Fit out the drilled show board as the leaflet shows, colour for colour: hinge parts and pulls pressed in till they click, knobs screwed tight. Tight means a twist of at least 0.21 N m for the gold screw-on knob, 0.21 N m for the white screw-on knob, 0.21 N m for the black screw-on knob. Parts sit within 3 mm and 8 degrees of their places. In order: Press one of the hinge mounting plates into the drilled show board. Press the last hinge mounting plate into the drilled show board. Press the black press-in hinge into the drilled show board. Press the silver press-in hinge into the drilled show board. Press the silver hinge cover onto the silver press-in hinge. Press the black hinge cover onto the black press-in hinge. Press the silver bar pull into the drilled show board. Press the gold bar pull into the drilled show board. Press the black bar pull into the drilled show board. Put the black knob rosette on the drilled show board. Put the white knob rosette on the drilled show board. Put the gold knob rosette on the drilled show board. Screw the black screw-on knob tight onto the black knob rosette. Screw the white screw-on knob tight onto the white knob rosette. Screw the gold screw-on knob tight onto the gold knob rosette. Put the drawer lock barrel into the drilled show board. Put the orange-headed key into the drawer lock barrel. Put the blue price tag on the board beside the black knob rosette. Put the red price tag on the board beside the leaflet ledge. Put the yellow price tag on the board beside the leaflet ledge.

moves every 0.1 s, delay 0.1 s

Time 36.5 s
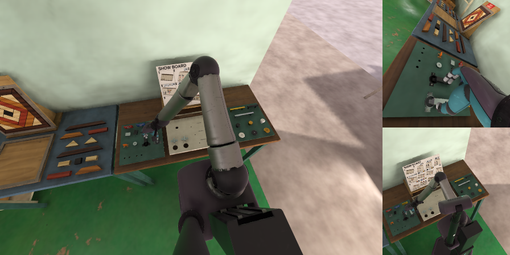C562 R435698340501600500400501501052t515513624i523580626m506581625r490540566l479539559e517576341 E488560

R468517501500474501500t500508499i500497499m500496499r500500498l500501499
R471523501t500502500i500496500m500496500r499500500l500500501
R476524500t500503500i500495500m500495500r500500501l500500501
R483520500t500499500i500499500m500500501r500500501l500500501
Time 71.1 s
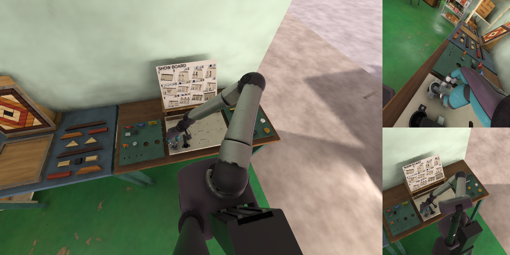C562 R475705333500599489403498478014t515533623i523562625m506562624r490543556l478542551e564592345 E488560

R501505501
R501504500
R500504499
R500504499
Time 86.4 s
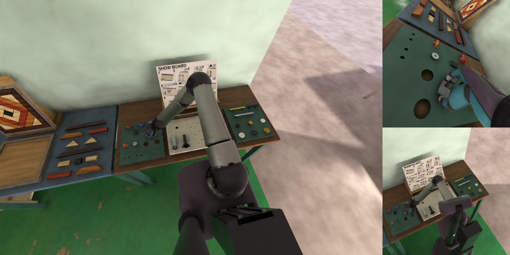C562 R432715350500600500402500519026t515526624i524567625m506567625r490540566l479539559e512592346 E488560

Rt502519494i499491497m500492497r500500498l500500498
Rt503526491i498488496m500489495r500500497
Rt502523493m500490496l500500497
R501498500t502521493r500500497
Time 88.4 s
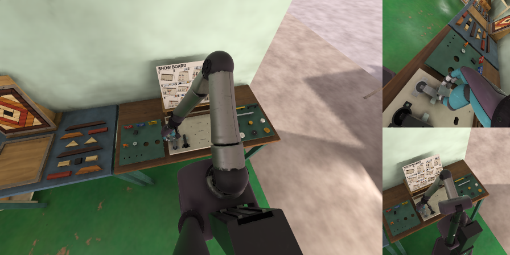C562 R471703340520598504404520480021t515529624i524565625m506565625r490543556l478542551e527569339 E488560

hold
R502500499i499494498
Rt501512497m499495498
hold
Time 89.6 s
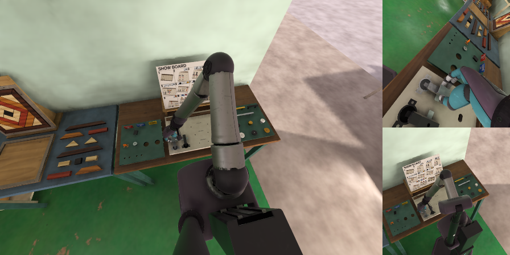C562 R473706339520598504404521483021t515528624i524565625m506565625r490543556l478542551e527571340 E488560

R503501500
hold
R504500499500500502500
R504501499499500504500
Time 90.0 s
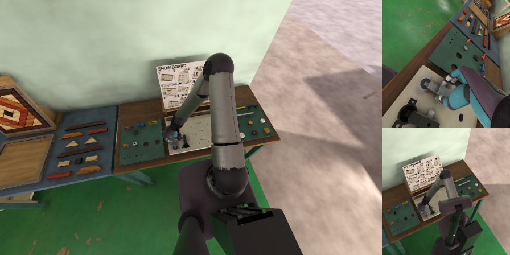C562 R473707340520598504404521483021t515528624i524565625m506565625r490543556l478542551e528571341 E488560

R504501499498500508500
R504501500498500510500
R504501500498500512500
R504501500497500513500
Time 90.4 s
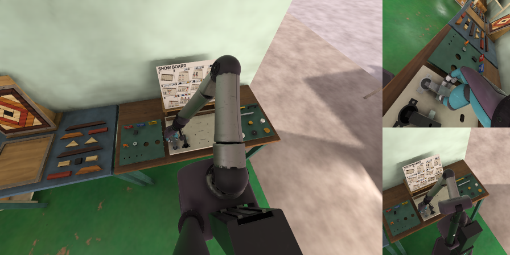C562 R474707339512599502402513482021t514529624i524565625m506565625r490543556l478542551e540577344 E488560

R504502500498500512500
R502503500
R501504500
R501505500t502513496i499493498m500494498
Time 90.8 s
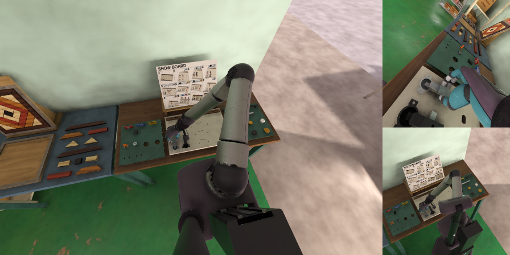C562 R474708339501600500402501482021t514529624i524565625m506565625r490543556l478542551e552585346 E488560

hold
R501503500
Rt502515496i499492498m500493498
Rt502517495i499491497m500492497
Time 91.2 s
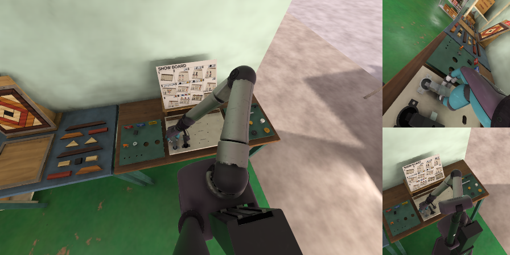C562 R474709340500600500402500482021t515529624i524564625m506565624r490543556l478542551e552586346 E488560

Rt502518495
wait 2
R501501499t501509498i499495499m500496499
R501500500t500500499i500500501m500499500
R501499500t500498500i500502500m500502500
R501498499t500496500i500504500m500504500
R501497499t500490500i500511499m500511500r500499502l500499501
R500494499t500488500i500513500m500513500r500497503l501497503
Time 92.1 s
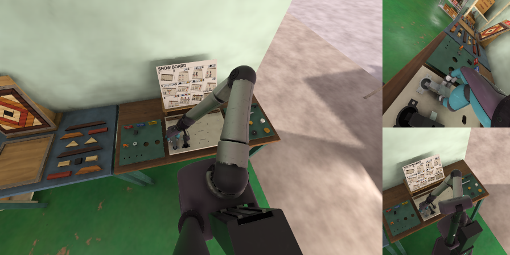C562 R474708340500600500402500482027t515526624i524567625m506568624r490543556l478542551e553585346 E488560

R498485499t500491501i500509501m500509501r500499505l501498505
R493478501r500499503
R479479504500502500500r500501505l500500503
R464486508500503500500r500499505l500501503
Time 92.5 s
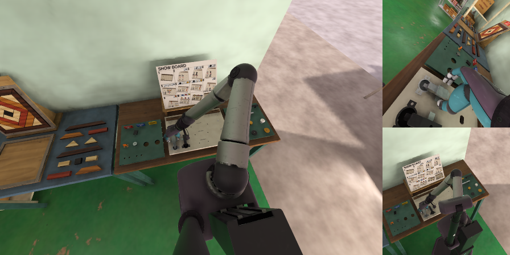C562 R472704340500600500402500482049t514515625i524578626m506579625r490541561l479539555e550580344 E488560

R449493512500504500500r500499505l500500503
R440497514500505501500
R435498515500505501500
R433498515500505501500l500500501
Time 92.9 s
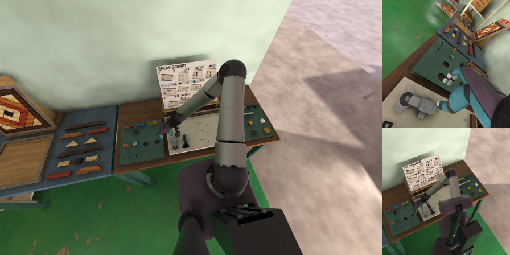C562 R457702344500600500401500487049t514515625i524578626m506579625r490540566l478539559e535580345 E488560

R432498516500505500500
R432499516500505500500
R431498516501505501500
R432499516501505501500e436509483
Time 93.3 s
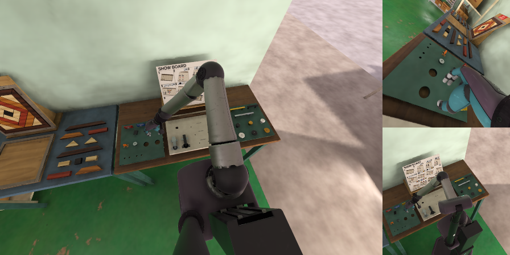C562 R435702349501600499400501492049t514515625i524578626m506579625r490540566l478539559e515582343 E488560

R432499516501505501500e437512480
R434500515501505501500
R441506513501505501500
R451514511
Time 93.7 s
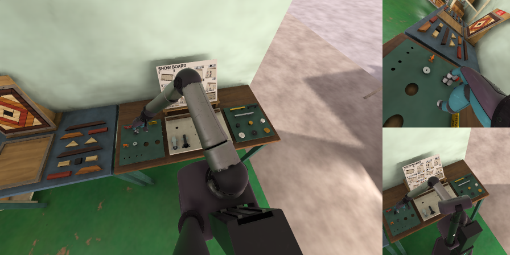C562 R413702355500600500400500498049t514515625i524578626m506579625r490540566l478539559e496586337 E488560

R465518507
R478518505
R489513502
hold
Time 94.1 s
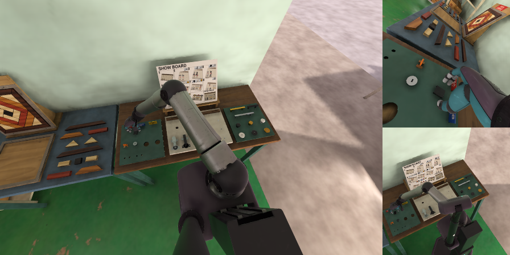C562 R402707357500600500400500500049t514515625i524578626m506579625r490540566l478539559e488595334 E488560

hold
hold
hold
R501506499500501500500t501506500i500494500m500495500
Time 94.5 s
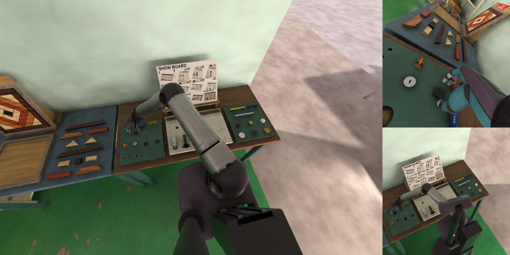C562 R401709357500600500400500500049t514515625i524578626m506579625r490540566l478539559e487596334 E488560

R501512499
R502516499500502500500m500495500
R502514499t500503499i500497499
R502510499t500509498i499495499m500496499r500500498l501500499
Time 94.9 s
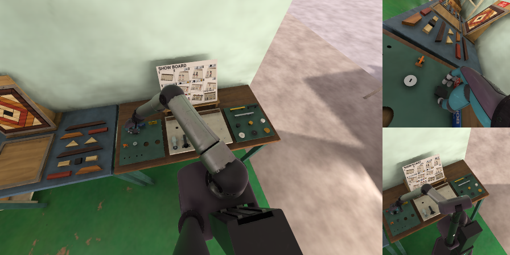C562 R401713357500600500400500502037t515521625i524572626m506573625r490540566l478539559e487599335 E488560

R501506499t500501500i500500499m500499500r499500500l501500500
Ri500501500m500499500r500500501
Rr500500501
hold
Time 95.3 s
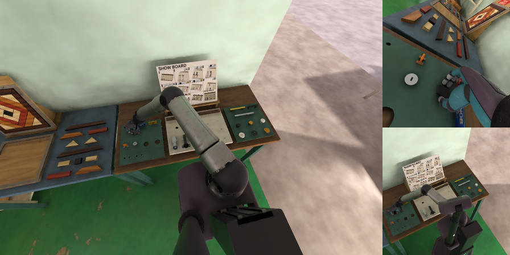C562 R401715357500600500400500502034t515523625i524572625m506572625r490540566l479539559e486600335 E488560

hold
Rt500505500i500496500m500495500
hold
Rt500506500i500496500m500495500
Rt500505500i500496500m500496500
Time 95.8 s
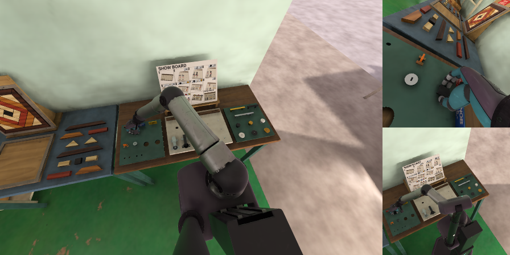C562 R401715357500600500400500502026t515526625i524568625m506567625r490540566l479539559e486600335 E488560

Ri500496500m500497500
Rt501510497i499496499m500495498r500500499l500500499
R501500500500500500500t502520493i499493497m500492496r500500497l500500497
R501499500t502522492i499492497m499491496
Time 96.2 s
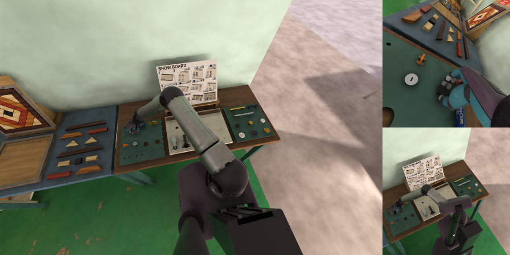C562 R401715357500600500400500502022t516529624i523566625m506565625r490540565l479539558e486600335 E488560

R502495499t501519494i499492498r500500497
R502485499t501519494i499490498m499490496r500500497l501501498
R504474499m500489496l501501498
R510466498r500500497l501501498
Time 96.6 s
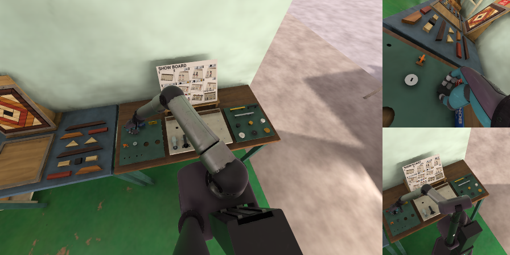C562 R401711357500600500400500502021t516530624i524566625m506565625r490540561l479540555e487597334 E488560

R519466496t501518495m500490497r500500497l500500498
R531472494500498498500t501517495i499492498m500491497l500500498
R541481493500496496500t500516495m499492497r500501497l500500498
R553489491500495495500t500514496i499494498m499493497l500501498
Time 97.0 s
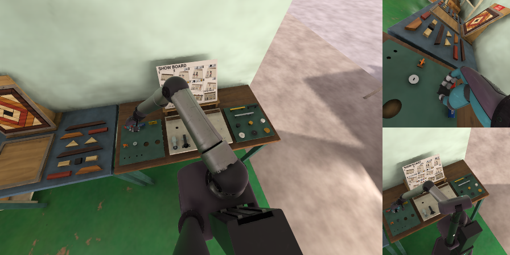C562 R409702356501600500400501500021t515529624i524565625m507565625r490540558l479540553e493586335 E488560

R561495489500495495500t500513496
R567497488500495495500t501512497i499495499m500494498r500501499
R569498487500495495500l500501499
R570499488500495495500r499501499
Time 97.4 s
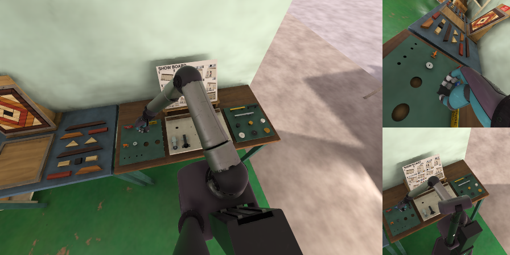C562 R429701353507600501400507495022t515529624i523566625m506565625r490541557l478541551e506579339 E488560

R570500487500494495500r499501499
R570499488500494495500
R570499487500495495500
R570499487500495495500t501511497r500501500e539484499
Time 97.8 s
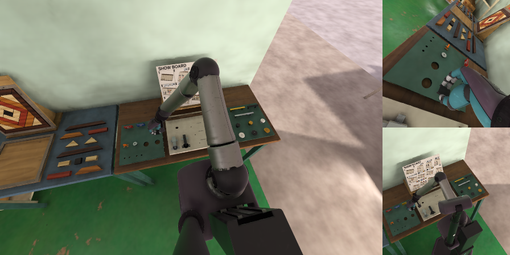C562 R451701350512599502401512489022t515529624i523566625m506565625r490542556l478542551e520573341 E488560

R569499487500495495500t500510497
R569500487500495495500m500495498
R568500488500495495500
R564501488500495496500
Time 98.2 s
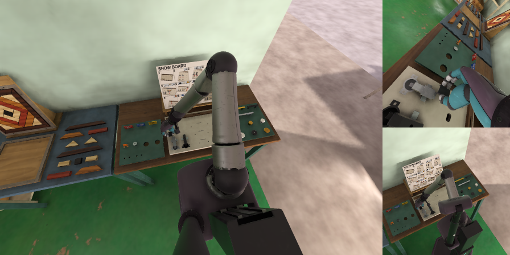C562 R473701346517599504403517484022t515529624i523566625m506565625r490543556l478542551e533569340 E488560

R556502490500495496500t501512497m500494498
R544505492t501513497m500493498
R531507494i500494498
R518506495
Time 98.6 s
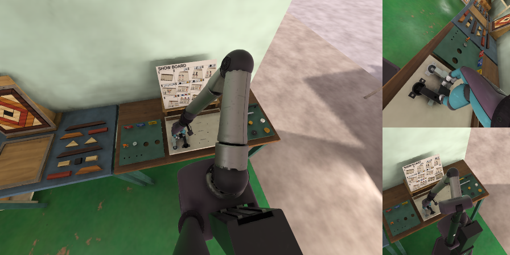C562 R489702344520598504404520480021t515529624i523566625m507565625r490543556l478542551e543568339 E488560

R509504497
Rt501511497i499496499m499494498
hold
hold
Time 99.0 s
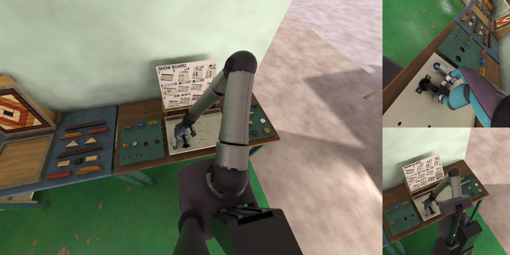C562 R491704343520598504404521479022t515529624i523565625m506565625r490543556l478542551e544568339 E488560

hold
hold
R500499500
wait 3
R501502499502500500500
R501504498504499500500
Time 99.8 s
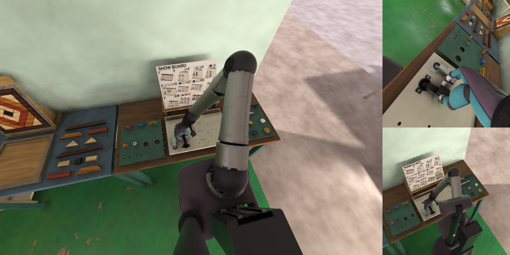C562 R491704343520598505404521480022t515529624i523566625m506565625r490543556l478542551e544568339 E488560

R501505498
R501505498
R501504499
R501504499
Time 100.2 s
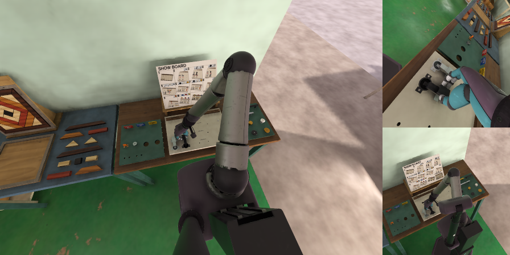C562 R491705343520598508404521479022t515529624i523566625m506565625r490543556l478542551e544570340 E488560

R502503499
R502502499
R503501500
R503500500500500501500
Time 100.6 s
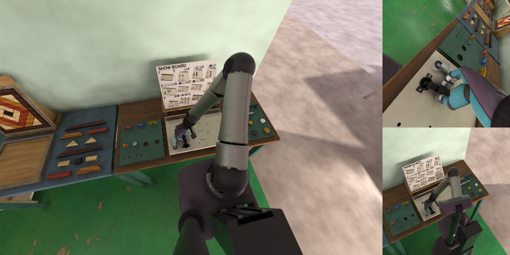C562 R491706343520598508405521479022t515529624i523566625m506565625r490543556l478542551e544571341 E488560

R503500500500500503500
R503500499499500506500
R504501499498500509500
R504501499498500512500
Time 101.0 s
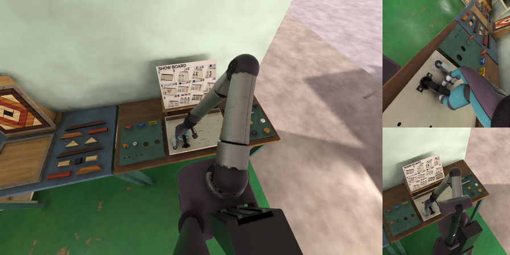C562 R492707343515599507404516479022t515529624i523566625m506565625r490543556l478542551e551573341 E488560

R504502500498501513500
R503502500498500514500
R502503500498500510500
R501504500
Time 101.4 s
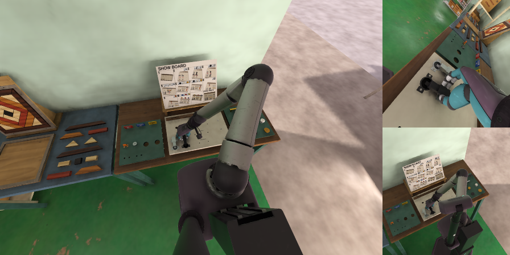C562 R492708343502600504402502479022t515529624i523566625m506565625r490543556l478542551e567583341 E488560

R500504500
R500505500
hold
Rt502513497i500495499m500494498
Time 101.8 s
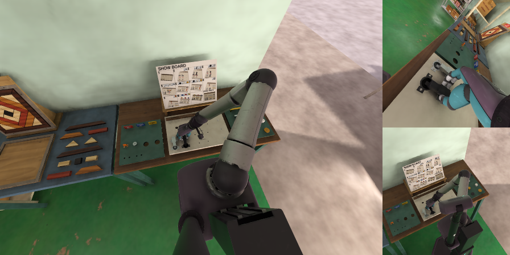C562 R492708344499600504402500479021t515528624i523565625m506565625r490543556l478542551e569585341 E488560

Rt502514497
Rt502514496m500493497
Rt501514496
Rm499494498
Rt501510498i499496499m499496499
R500501499t500503500i500499500m500498500
R500500499t500499500i500501500m501501500
R500499499t500497500i500503500m501503500
R500498499t500495500i500505500m500505500
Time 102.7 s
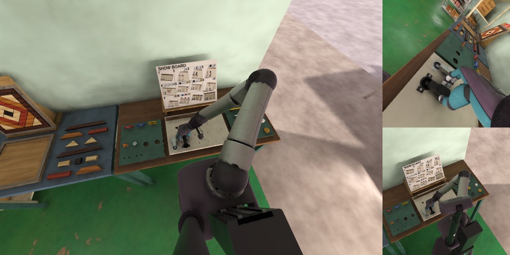C562 R492708344499600504402500479025t516526625i524566625m507566625r490543556l478542551e569585341 E488560

R500496498t500494500i500507500m500507500r500499502l500498503
R501494499i500505500r500498506l500499503
R504485500r500499504l501498506
R509477503500501500500t499499500r500499503l501499503
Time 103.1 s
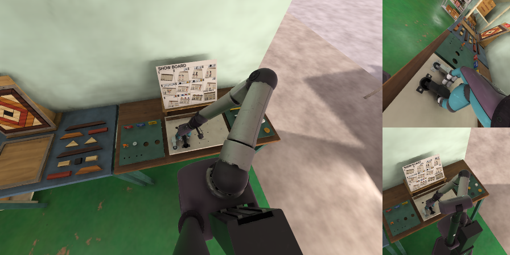C562 R492707343500600504402500479037t516521625i524573625m507572625r490541561l478541554e569583340 E488560

R521479509500507500500r500500502
R534486514500514501500l500500502
R548493520500520501500r500500502
R558497525500524501500r500500502e544497470
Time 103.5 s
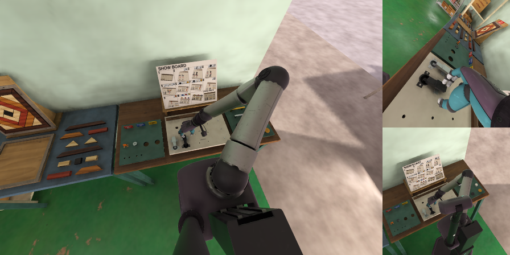C562 R501701348499600504400500491037t515520625i524573625m507573625r490541563l478540557e578579333 E488560

R564499528499526500500r500500502l500500502e542498468
R567500529499526500500r500500502e540499467
R567500529499526500500e537501467
R567500529500526500500l501499501e534501467
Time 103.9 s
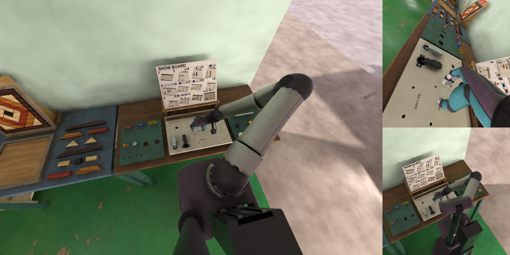C562 R521701357500600503402499519037t515520625i524573625m507573625r490541565l478540559e591578323 E488560

R567500529500526500500r500499501e529501469
R567499529500526500500
R568499529500526500500
R567499529500526500500
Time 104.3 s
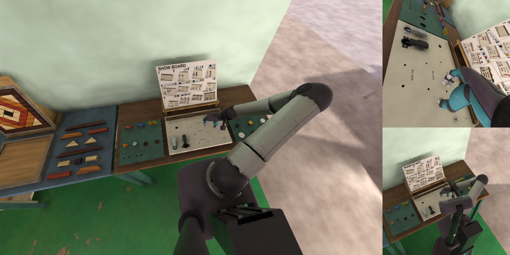C562 R543701367500600502412499547037t515520625i524573625m507573625r490540566l479539560e600579314 E488560

R567500529500526500500
R567500529500527500500
R567500529500527500500
R567499529499526500500
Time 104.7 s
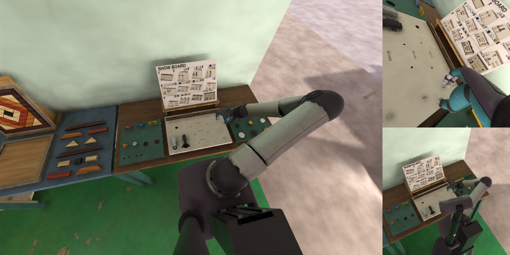C562 R564701377500600501429499570037t515520625i524573625m507573625r490540566l479539560e604580308 E488560

R567499529500526500500
R567499529500526500500
R567499529500526500500
R565499528500526500500e496504510
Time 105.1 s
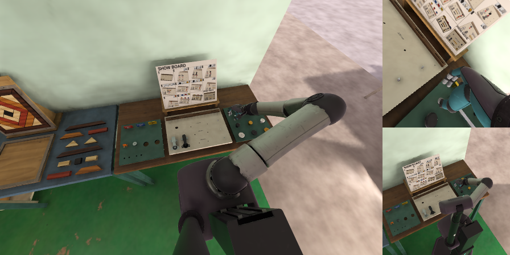C562 R586701387500600500452500588037t515520625i524573625m507573625r490540566l479539560e605582308 E488560

R558499526500525500500
R550501522500523500500
R537504516500516500500
R526507511
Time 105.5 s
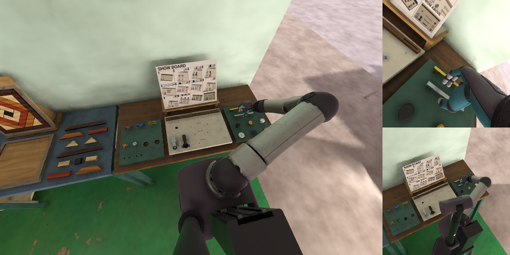C562 R603702395499600500476500597037t515520625i524573625m507573625r490540566l479539560e603584312 E488560

R515506506500504499500
hold
R502501500
hold
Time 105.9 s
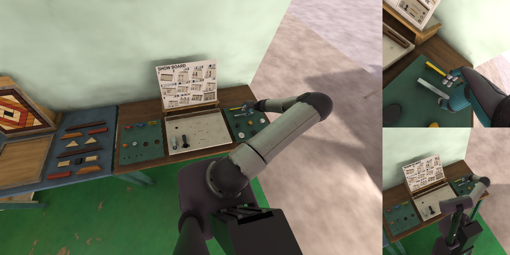C562 R607704396500600500479500598037t515520625i524573625m507573625r490540566l479539560e603586313 E488560

hold
hold
hold
R498499499
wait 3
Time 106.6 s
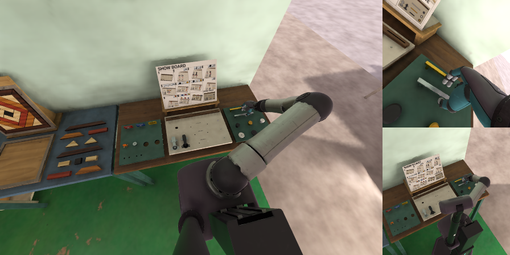C562 R606704396500600500479500598037t515520625i524573625m507573625r490540566l479539560e603586313 E488560

R499505498t500506500i500496501m500496501
R499511498501500500500
R499515498i500495500m500495500
R499515498t500503499m500498499
R499511498t501510497i499493498m499494498r500500498l500501498
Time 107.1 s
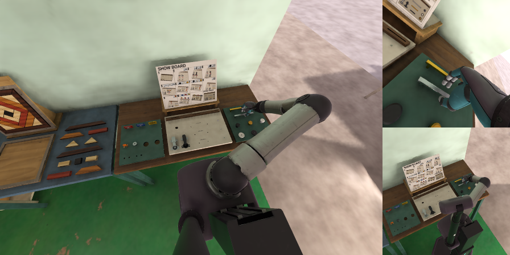C562 R606708396500600500479500598027t515526625i524568626m507568625r490540566l479539560e605590313 E488560

R499507499t500504499i500497499m500498499r500501500l500500499
Rt501509498i499495499m500495499r500501498l500501498
Rt501512497i499494499m500494498r500500497l500500497
Rr500500497l501500497
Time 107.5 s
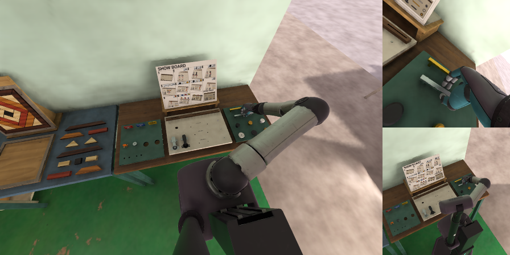C562 R606710396500600500479500598015t516533623i523563624m507564624r490541565l479539558e605592313 E488560

Rt499492502i501504501m500503501r500500502l500500502
Rt499488503i501505501m500505502r500500502l500500502
Rt499487503i501506501r500500502l500500503
Rt500495501i500502500m500502501r500500502
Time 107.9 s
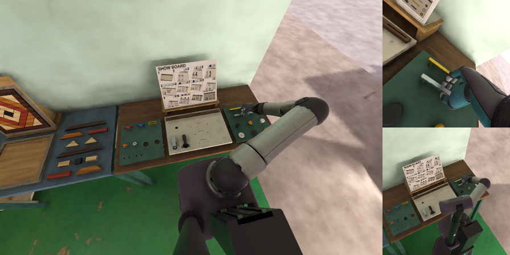C562 R606710396500600500479500598021t515529624i524565625m506565625r490540565l479539558e605592313 E488560

Rt500507500i500496500m500496500
Ri500493500m500495500r500500501
Ri500496500m500495500
Rt500505500i500495500m500495500
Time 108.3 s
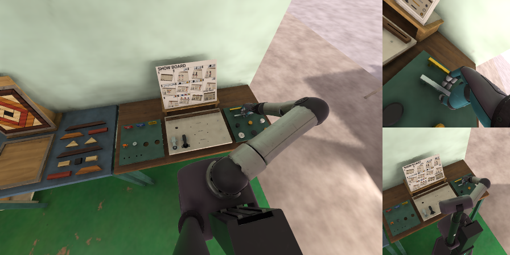C562 R606710396500600500479500598015t515532625i524562625m506563625r490540566l479539559e605592313 E488560

Rt500501500i500499500m500499500
Rt501508497i499496499m500497498r500500499l500500499
Rt502517494i499493498m499494497r500500497l500500497
Rt502521492i498491497m499491496l501500497
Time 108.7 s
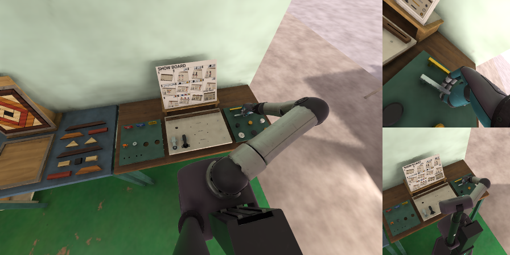C562 R606710396500600500479500598010t515535624i523560625m506560625r490540566l479539559e605592313 E488560

Rt502520492i498490496m499490496r500500497
R499497499i498489496r500500497l501501498
R500494499t502520492m500490496l500500498
R499483499r500500497l500500498
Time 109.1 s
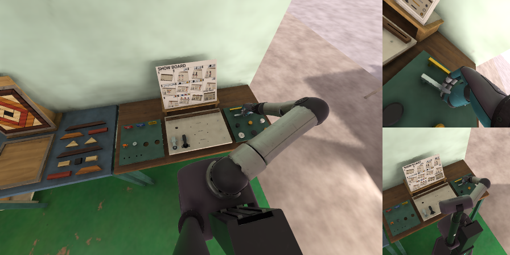C562 R606710396500600500479500598008t515537624i523559625m506560625r490540562l479540556e605591313 E488560

R498473498t502519493r500500497l500500498
R493464497
R486462495t502517494i499490497m499491496r500501497l500501498
R475467492i499491497m499492496l500501498
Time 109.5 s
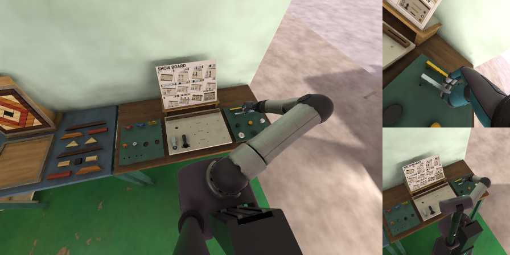C562 R605702396500600501479500598008t515537624i523559625m506559625r490540559l479540553e603583311 E488560

R463475489t501516494
R450484486t501515495i499492497m500493497r499501499l500501499
R440491483l500501499
R433496481t501514495i499493497r499501499
